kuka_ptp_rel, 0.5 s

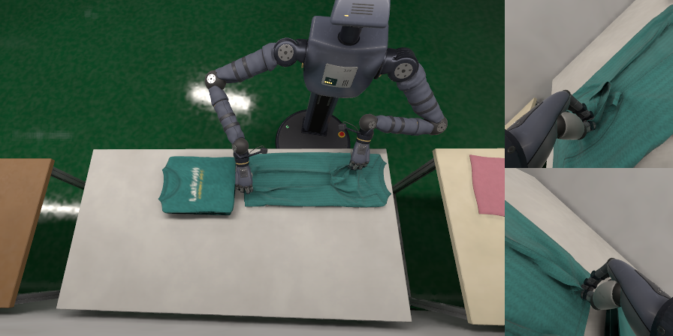R joints 46 66 -67 103 38 -30 40, 577 -305 830, 24 7 -97, 93 27 25, 0, tips 17 41 124, 23 54 126, 8 51 126, -13 47 121, -27 48 109. L joints 26 47 -64 142 0 -92 73, 386 144 847, 15 0 -99, -99 0 -15, 0, tips 15 -43 124, 21 -52 126, 6 -49 126, -12 -47 122, -28 -49 109. Torso joints 674. Base. Camera 909 -145 2107, -32 -12 -94, -19 98 -6

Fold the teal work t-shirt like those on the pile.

R: PTP_REL {A1 -1.12, A2 0.01, A3 0.74, A4 0.37, A5 -2.20, A6 0.30, A7 1.79}
R: SET_thumb({thumb_x -0.7, thumb_y -1.3, thumb_z 1.2})
R: SET_index({index_x 1.0, index_y 1.0, index_z 0.3})
R: SET_middle({middle_x 0.0, middle_y 1.2, middle_z 0.8})
R: SET_little({little_x -1.1, little_y 1.0, little_z 0.0})
L: PTP_REL {A1 -0.69, A2 0.18, A3 -0.57, A4 -0.27, A5 -1.05, A6 0.63, A7 0.40}
L: SET_thumb({thumb_x -0.6, thumb_y 1.9, thumb_z 0.9})
L: SET_index({index_x 0.2, index_y -0.9, index_z -0.2})
L: SET_ring({ring_x 0.0, ring_y -1.0, ring_z 0.0})
